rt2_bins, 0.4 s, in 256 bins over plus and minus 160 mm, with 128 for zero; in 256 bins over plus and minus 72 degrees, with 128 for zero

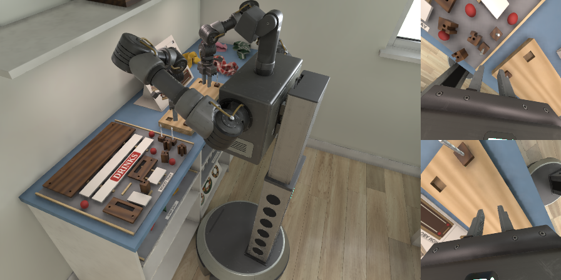R 477 -363 113, 0 -1 -100, -95 30 0, 30. L 423 26 155, 0 0 -100, 61 -79 0, 30. Base. Camera -208 867 948, 35 -66 -67, -87 -49 3

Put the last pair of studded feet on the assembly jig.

0 130 202 128 128 128 135 185 127 150 117 127 128 128 185 128 128 128
